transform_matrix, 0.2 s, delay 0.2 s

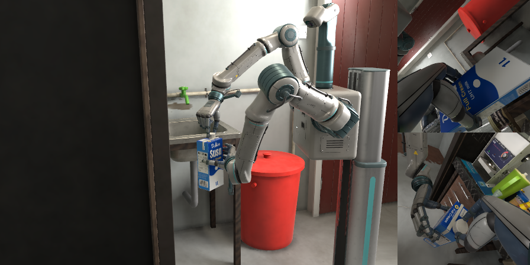R 475 -23 89, -3 2 -100, 62 79 0, 8, tips 14 27 121, 15 67 123, 7 33 70, -8 28 64, -17 31 56. L 464 11 0, 77 -64 1, 64 77 0, 85, tips 16 7 122, 22 -95 122, 5 -91 123, -12 -91 120, -28 -102 98. Camera 486 1284 406, 3 -97 -23, -100 -2 -3
right matrix: -0.786 0.618 -0.028 0.475 0.617 0.786 0.023 -0.023 0.036 0.001 -0.999 0.089; gripper: 0.008; thumb: 0.014 0.027 0.121; index: 0.015 0.067 0.123; middle: 0.007 0.033 0.070; ring: -0.008 0.028 0.064; little: -0.017 0.031 0.056
left matrix: 0.004 0.641 0.767 0.464 -0.006 0.767 -0.641 0.011 -1.000 -0.002 0.007 0.000; gripper: 0.085; thumb: 0.016 0.007 0.122; index: 0.022 -0.095 0.122; middle: 0.005 -0.091 0.123; ring: -0.012 -0.091 0.120; little: -0.028 -0.102 0.098

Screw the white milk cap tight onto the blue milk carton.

right matrix: -0.555 0.831 -0.021 0.475 0.831 0.556 0.019 -0.022 0.027 -0.007 -1.000 0.088; gripper: 0.000; thumb: 0.021 0.066 0.101; index: 0.024 0.023 0.102; little: -0.017 0.031 0.057
left matrix: 0.009 0.641 0.767 0.464 0.001 0.767 -0.641 0.009 -1.000 0.006 0.006 0.002; gripper: 0.069; thumb: 0.010 -0.041 0.117; index: 0.021 -0.079 0.124; middle: 0.005 -0.077 0.122; ring: -0.012 -0.085 0.121; little: -0.029 -0.102 0.098
